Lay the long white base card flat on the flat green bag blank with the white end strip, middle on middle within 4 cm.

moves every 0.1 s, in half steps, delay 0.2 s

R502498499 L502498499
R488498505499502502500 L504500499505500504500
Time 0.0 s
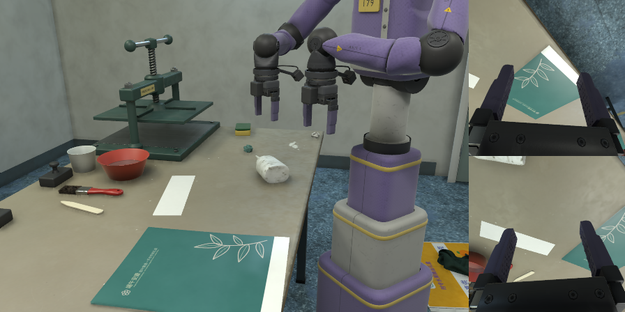C520 R520569519500600500550500413068e543519570 L546564469500600500550500413068e593520439

R466500515498506506494 L505502497512498510493
R444500525497510510500 L508504494519496514500
R426500532498514514490 L509504492526496518493
R416500535497516516500 L509504492527496521500
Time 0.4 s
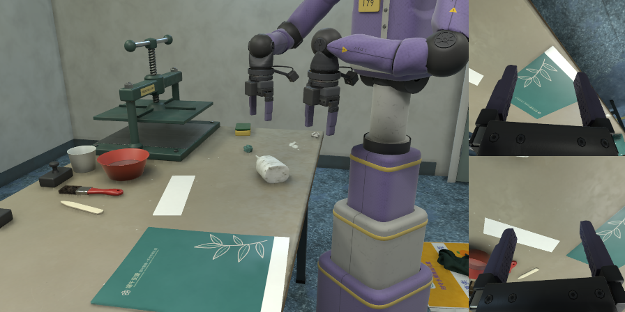C520 R514570521497600499547500412068e542518570 L546565469495600506550508414061e595520437

R412500536497518518496 L509504490529494521493
R412500536496520520500 L509504492529494521500
R412500536496522522495 L509504492529496521493
R414498537495524524500 L511502491529496521500
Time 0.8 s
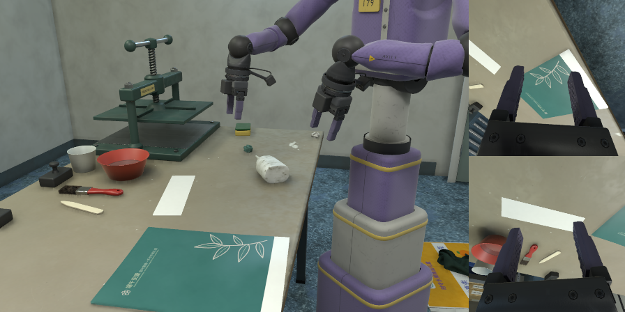C520 R495570529486599498535503406054e540515571 L548566467480594527551533420047e607520433

R417498534495526524495 L509502490529496521493
R424498531495524524500 L509502492527496521500
R428498531495524524500 L509502490527494521497
R438498527495524524500 L509502490527494521500
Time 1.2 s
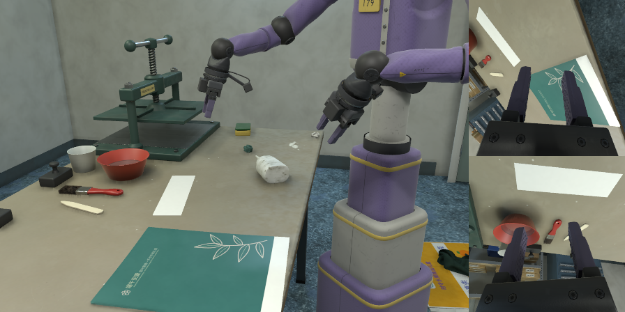C520 R475571537470595498516503401044e537515568 L549567466465581546545558432033e619519430

R448498522496520522500 L509500492524496518500
R459498517497516516500 L508500494519496514500
R473498513498512512500 L506500495514498510500
R488498507500508508500 L505500497507500506500
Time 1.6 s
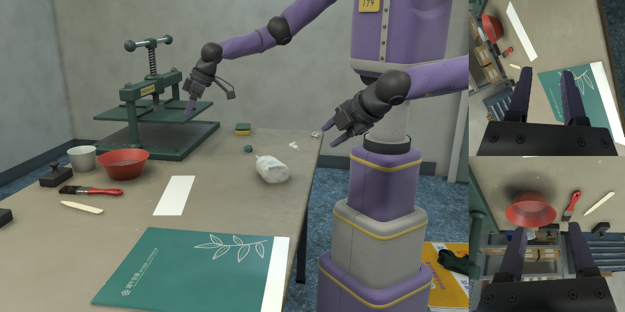C520 R462571542456590501500501400044e534514563 L550567463452566558538575447030e626518430

hold
hold
hold
L502498501
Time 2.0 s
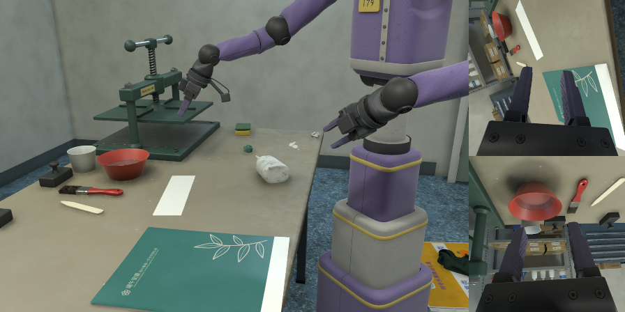C520 R458571544452588502495500400044e533514561 L551567463449561561536579451030e628518431

hold
R504496499 L504496501
hold
R504496501
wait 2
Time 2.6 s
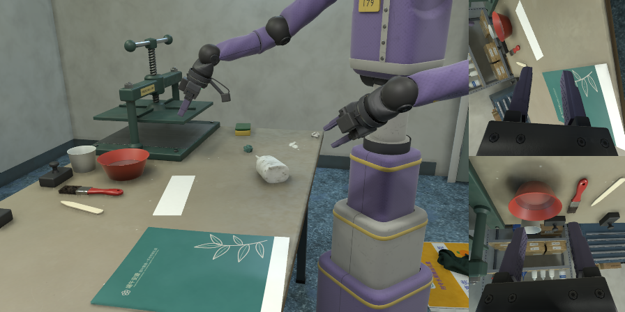C520 R459571544452587503495500400044e533514561 L551567463449561561536579450030e628518431

R504498499 L502500501
R504504499e497508495 L504506501e498508499
R504516501e498520493 L504516501e499520502
R504526501e500534492 L502528501e499534504
R504536499e500542492 L502538501e498542506
R502546499e497544489 L502546499e498548508
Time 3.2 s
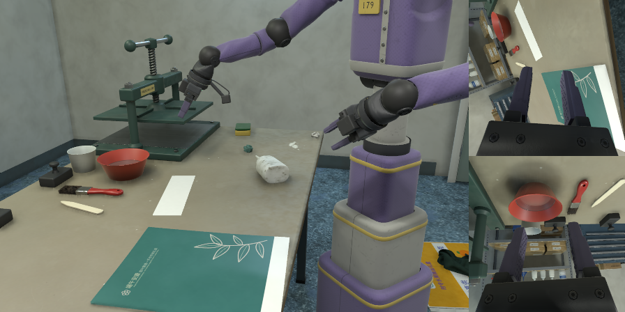C520 R459573544452588503495500400044e533517561 L551569463449561561536579450030e628520431

R502548501e498546487 L502548499e498548508
R504544501e498544491 L502544501e496546505
R504536499e499542496 L502538501e498542501
R504534499e499542496 L504536499e498540499
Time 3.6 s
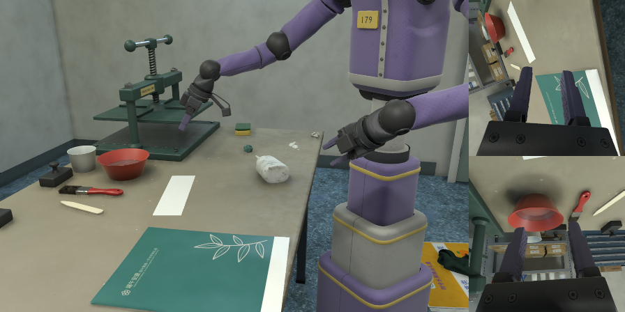C520 R459583544452588502495500400044e533527559 L551579463449561561536579451030e628530433

R504538501e498542493 L504538499e498542501
R504536501e497540495 L502538501e498542501
R502536499e497540495 L502538501502498501500e496542501
R502538499e498542493 L502538501e498542501
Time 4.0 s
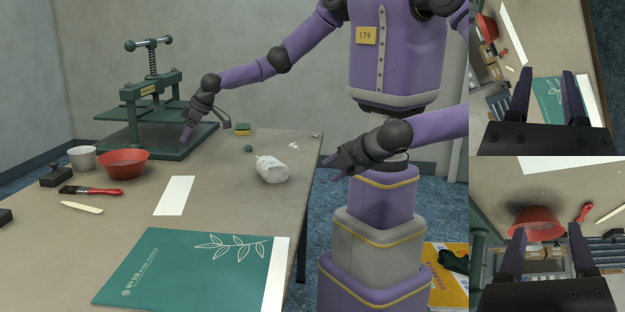C520 R459592544452588503495500400044e534536559 L551588463449561561536579450030e628539433

R504534501e497542495 L502536501500500500500e498540499
R504534501e499540498 L502536501e496540499
R504536501e497540497 L502536499e498540499
R502536499e497542495 L502538501e498542501
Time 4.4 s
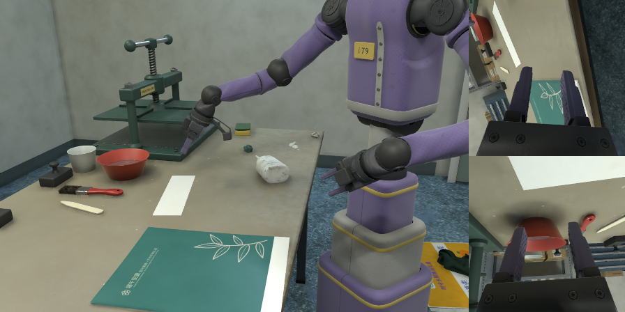C520 R459601544452588502495500400044e534546559 L551597463449561561536580451030e628548433

R502536499e497542495 L502538501e498542501
R504536501e497542495 L502536501e498542499
R504536501e499542496 L502536499e498540499
R502532499e499542496 L502532499e498540499
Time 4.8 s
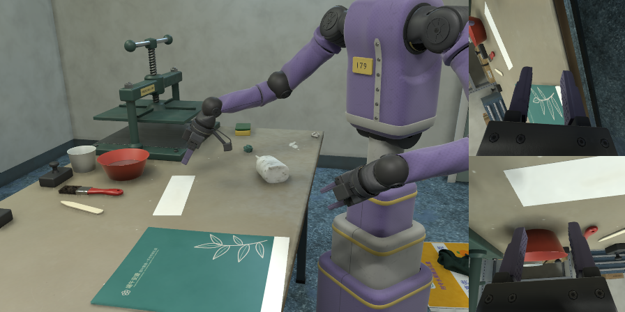C520 R459610544452588502495500400044e534555559 L551606463449561561536580451030e628558433

R502520501e498540499 L502524501e501536496
R502508501e499524498 L502512501e499522498
L502502501499500502500
hold
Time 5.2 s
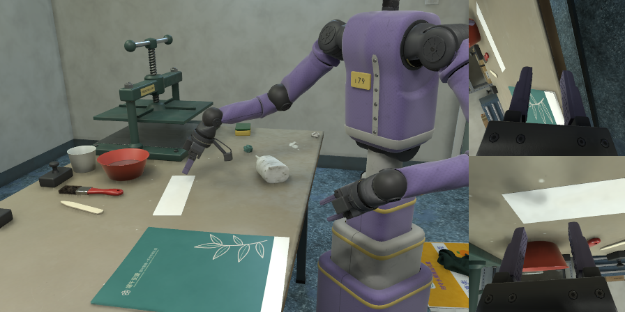C520 R459617544452588502495500400044e535565560 L551613463449561561536579451030e629566433

hold
hold
R500512500
R498524499
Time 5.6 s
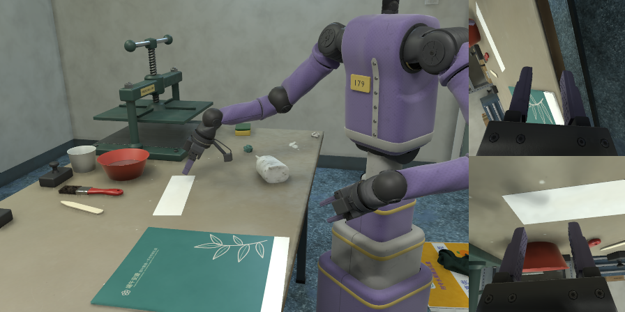C520 R459617544452587503495500400044e535566560 L551613463449560561535580451030e629567433

R499526498
R501526498
R502520501
R504516501
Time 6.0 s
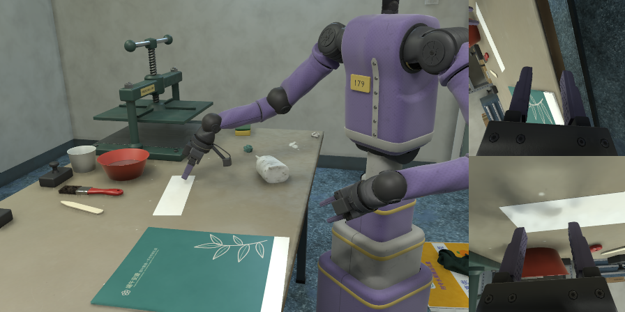C520 R458621544452588502495500400044e534566557 L551613463449560561535580451030e629567433

R504508501
hold
hold
R523508492499492498500 L500506500504500501500
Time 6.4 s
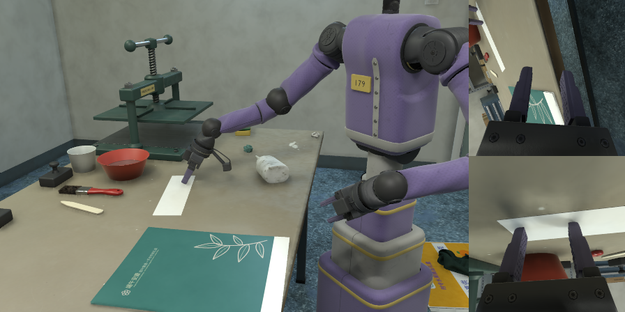C520 R458624543451587503495500400044e533566555 L551613463449560561535580451030e629567433

R543510484500482494500 L501512498505498504500
R556510479500476487500 L505516497508498507500
R563510477501472484500 L505518497510498507500
R561510477502470480500 L503516497510498507500
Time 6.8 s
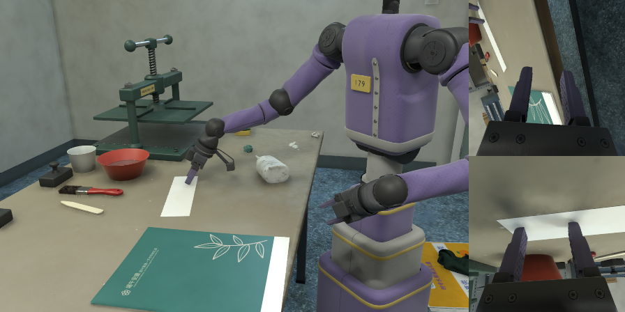C520 R462624542452588499502500400044e536567558 L551615463448558562535581453030e629567434

R557510475504470478500 L503516497512498510500
R555510477504470478500 L503514497512498510500
R553510476504470478500 L501512498510498507500
R554510474508472480500 L501512498510498507500
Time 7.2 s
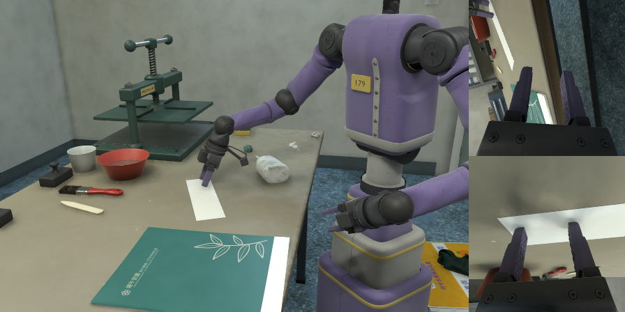C520 R474624536464593492523500403044e540568563 L552619462443549566530587461030e628571438

R554510472508472480500 L499512502512498508500
R554510472508470480500 L497510503512498510500
R557510469510470480500 L494510505510498509500
R561510464511472483500 L493508508510498507500
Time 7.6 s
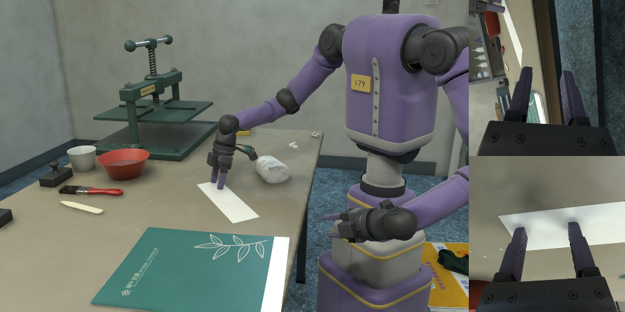C520 R484625530479597490544500410044e541568564 L552622461439539570524592470030e626574442

R563510458511472483500 L490508512510498507500
R567510451511478484500 L487506517512498508500
R568510447510484488500 L484504520512498508500
R564510448 L483504522507498506500
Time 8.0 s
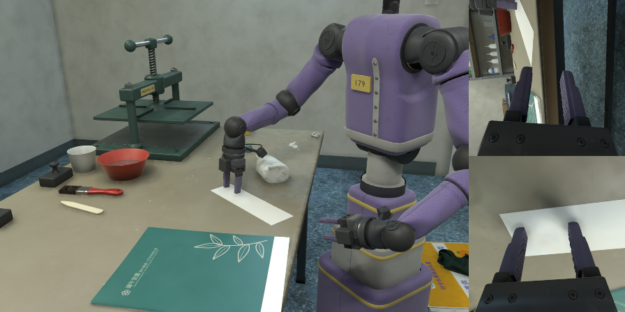C520 R496625522494600495562500422044e540569562 L550624463436529572518596478030e622577446

R554510453501498496500 L482504520503498503500
R542510465 L487502517
R530510476 L492500512
R519508487 L496498507
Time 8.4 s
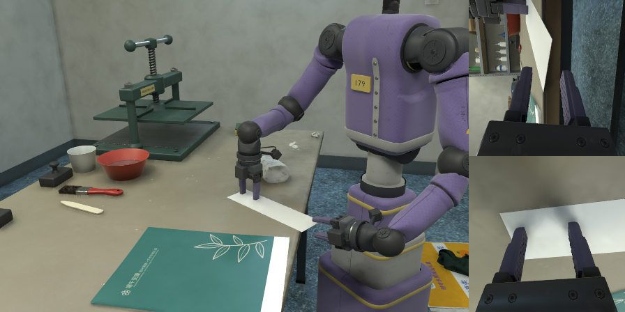C520 R509625511500600500567500426044e542573556 L545625467434521572514598485030e616579450

hold
hold
hold
L502500501500500500470
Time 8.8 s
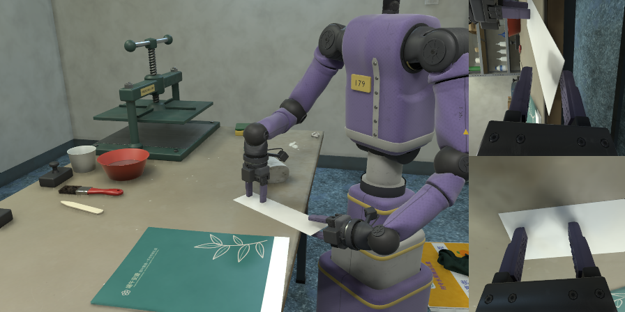C520 R512625508500600500567500426044e543574554 L544625469434521572514598485030e616579450

hold
hold
hold
hold
hold
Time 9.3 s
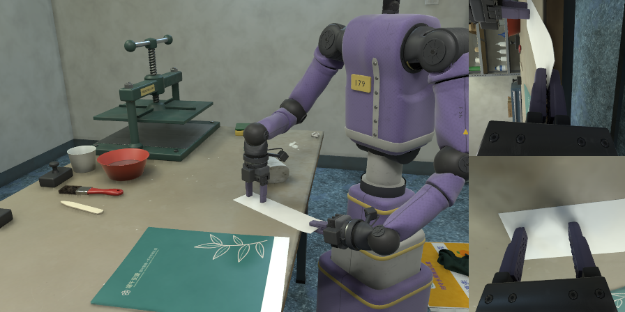C520 R512625508500600500567500426044e543574554 L544625469434521572514598485002e615579450

R506496502 L500488500
R507470506 L500468500
R509446517500500500516 L499442498
R517438534 L493414494501500502500e533480466
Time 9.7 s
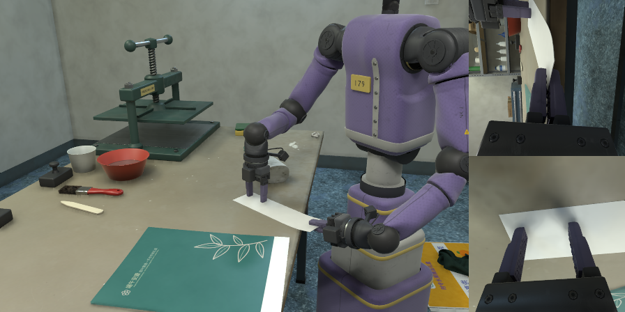C520 R512624508500600500567500426044e544574554 L544623469434521572515598485002e616579450

R518444545500500500524 L486402490503500503500
R516462544 L477400480503498503500
R513480533 L461408470503490505500
R506492516 L450420458503476505500
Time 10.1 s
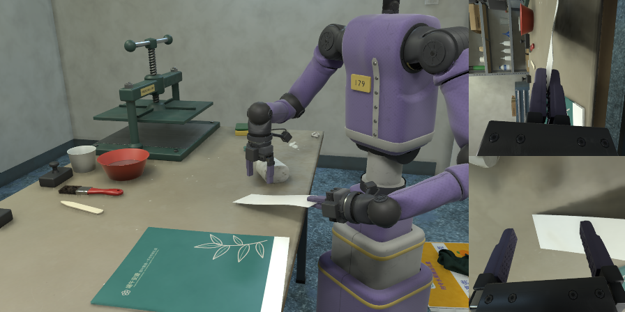C520 R515612515499600499567500426068e544571562 L541605467434521572514598485002e624575443

R503496505 L443436452503466503500
L442452451501462502500
L440464449501462502500
R502500501 L441476447501462502500
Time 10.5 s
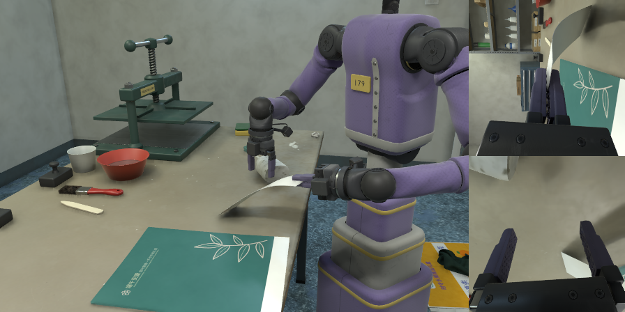C520 R516610518500600500567500426068e545569567 L529589458421518558515598489002e623572438

L441486447500460500500
L441492447500460500500e461490482
L441496445500462500500e455490484
L442498443500462500500e449502503
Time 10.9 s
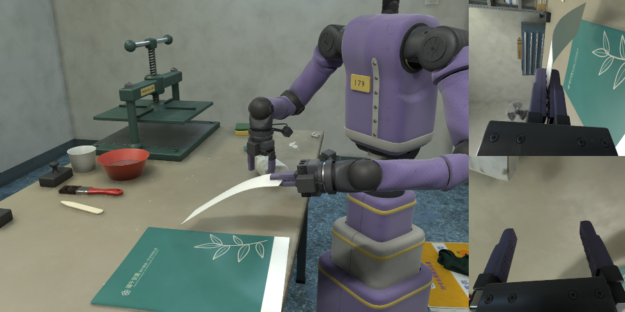C520 R516610518500600500567500426068e545569567 L516585446407518533517598494002e617571436

L445500448499464502500e446516528
L449504453500468500500
L460506461500474500500
L473508471500482500500
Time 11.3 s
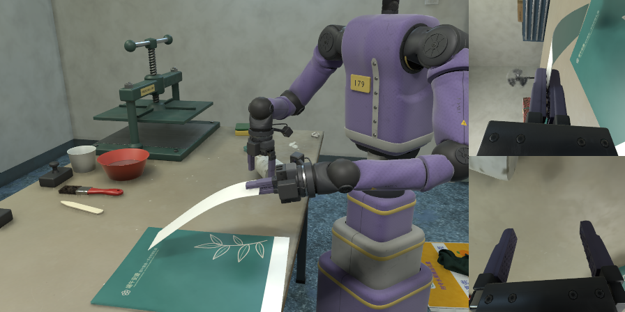C520 R516610518500600500567500426068e545570567 L502585434402517508517599498002e606572436

L486504483500488500500
L496502493501494498500
hold
hold
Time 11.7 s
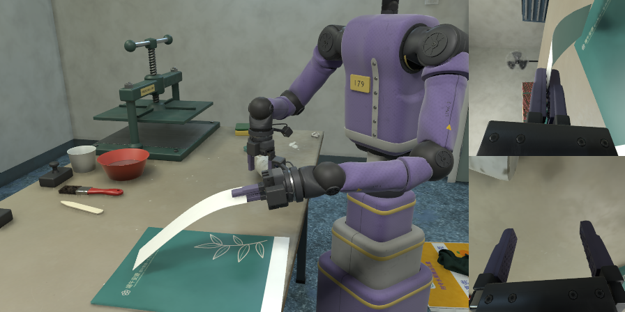C520 R516610518500600500567500426068e545570567 L497586429402517496517599501002e599574443

hold
hold
hold
R502500501
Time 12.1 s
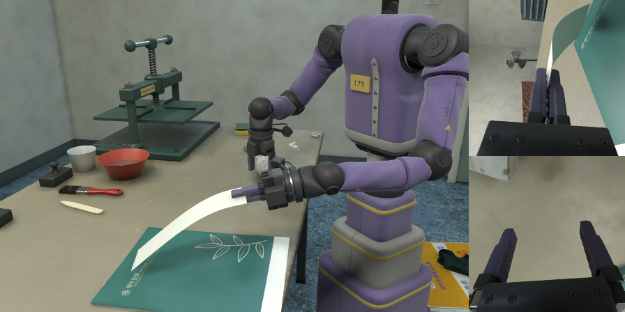C520 R516610518500600500567500426068e545570567 L497586429402518496518598501002e598574443

hold
hold
hold
L508522502501500490500
L512548502501500482500
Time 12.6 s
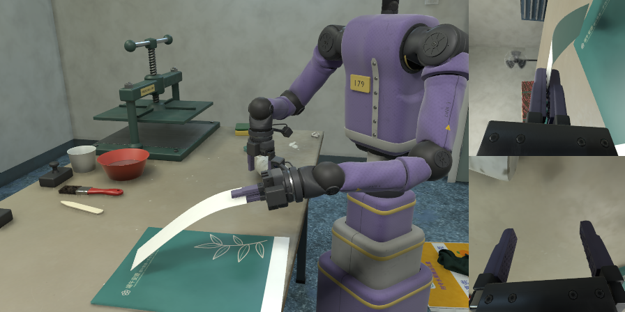C520 R516610518500600500567500426068e545570567 L497586429402518496518598501002e598574443

L516560501502500478500
L520566502501500477500
L523568501501500477500
L525568501501500477500
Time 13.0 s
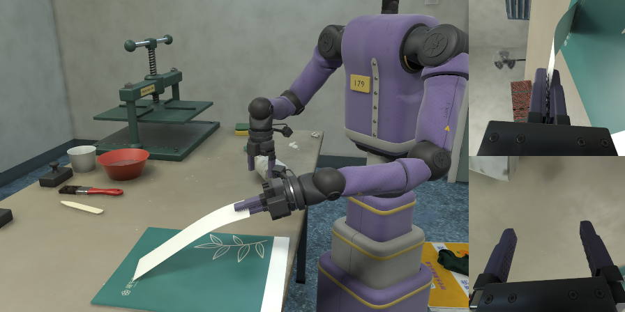C520 R516610518500600500567500426068e545570567 L499595429404529496529596502002e598575445

L525568501501500477500
L522566502501500475500
L516552501502500478500
L510536501501500484500
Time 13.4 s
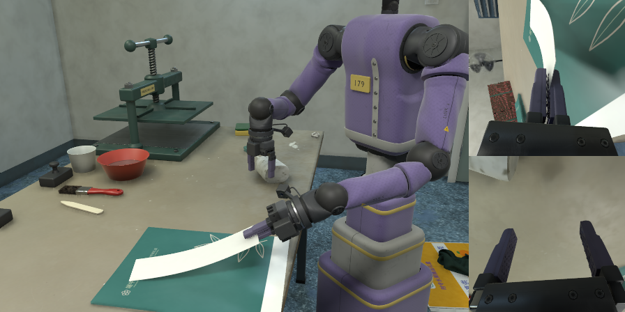C520 R516610518500600500567500426068e545570567 L503611429411545496545589502002e599575445

L506518502499500489500
hold
hold
L504498501502500501512
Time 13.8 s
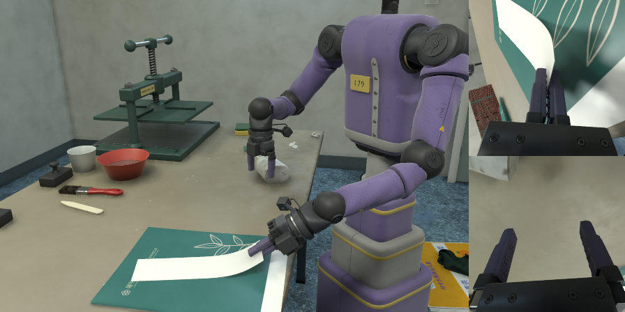C520 R516610518500600500567500426068e545570567 L506620429417556497556583502002e596575446

hold
hold
hold
hold
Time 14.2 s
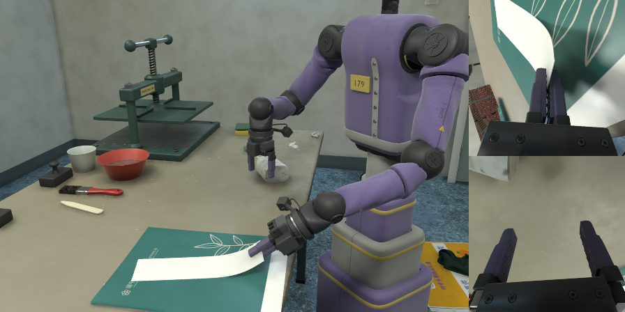C520 R516610518500600500567500426068e545570567 L506620429417556497556583503002e596575446

hold
hold
L510496501
L518496501
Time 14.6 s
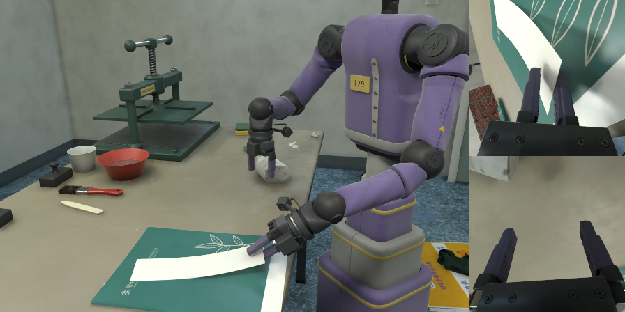C520 R516610518500600500567500426068e545570567 L506620429417556497556583503014e596575446

L523498501
L520498502
L520498502
L520498502
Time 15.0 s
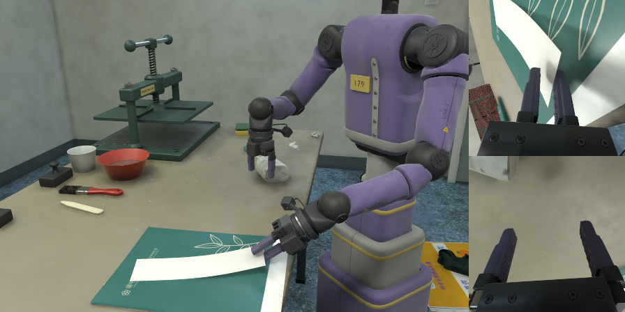C520 R516610518500600500567500426068e545570567 L509620429417556497556583503014e599576446

L520498502
L522496502500500500522
L529490502
L535480502500500500540
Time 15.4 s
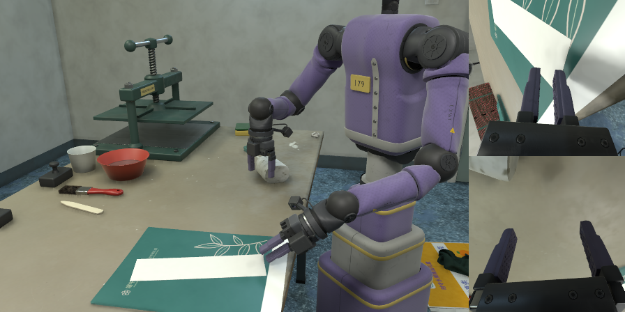C520 R516610518500600500567500426068e545570567 L513620430417556497556583503014e604577446

L537456503499500502539
L537434503
L533428502500500500500e537494488
L527434502e527492485
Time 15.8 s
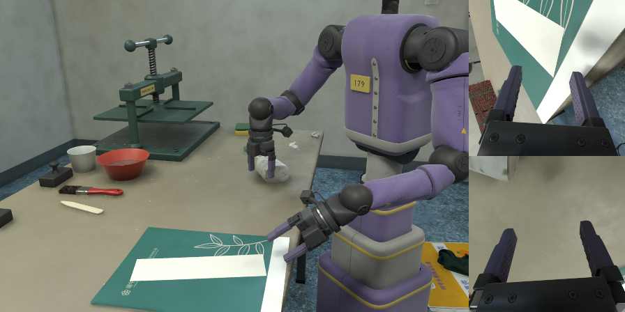C520 R516610518500600500567500426068e545570567 L520615430417556497556583502058e613578447

L518452501
L512470502
L506484502
hold
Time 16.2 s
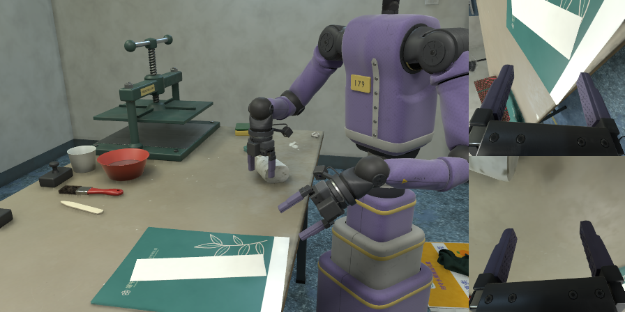C520 R516610518500600500567500426068e544570567 L526601430417556497556583502068e620577445

L502498501
hold
hold
hold
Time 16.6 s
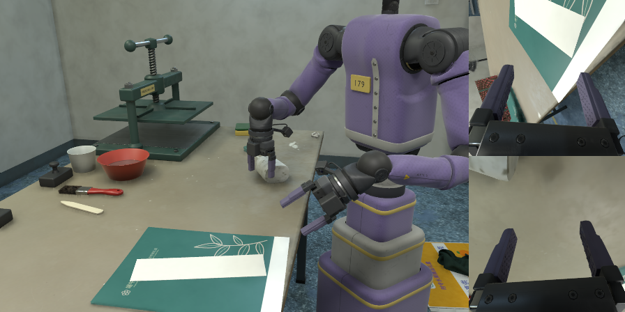C520 R516610518500600500567500426068e544570567 L526599430417556497556583503068e620576444

hold
hold
hold
hold
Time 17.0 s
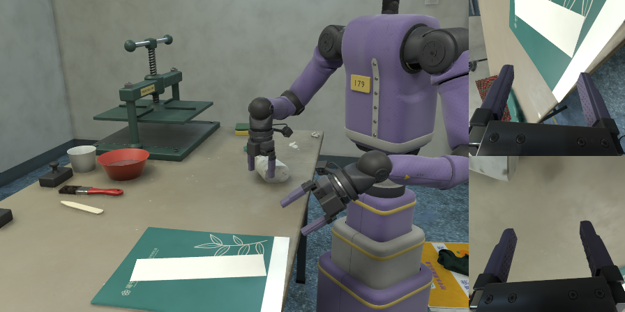C520 R516610518500600500567500426068e545570567 L526599430417556497556583503068e620576444

hold
hold
hold
hold
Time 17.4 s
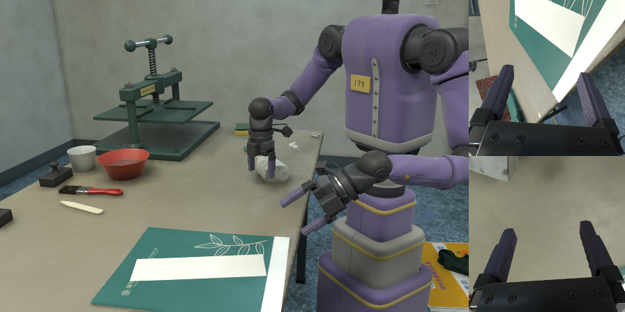C520 R516610518500600500567500426068e545570567 L526599430417556497556583503068e620576444

done
